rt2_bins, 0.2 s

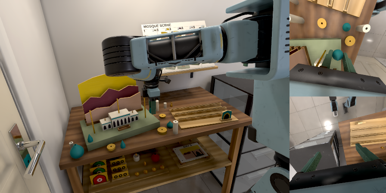R 341 -132 279, 0 0 -100, 0 100 0, 110. L 369 410 106, 1 0 -100, -100 7 0, 32. Base. Camera -337 633 513, 88 -23 -41, -28 -96 -5

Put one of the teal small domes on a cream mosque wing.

0 128 128 128 128 128 128 0 124 154 135 128 128 128 255 128 128 128
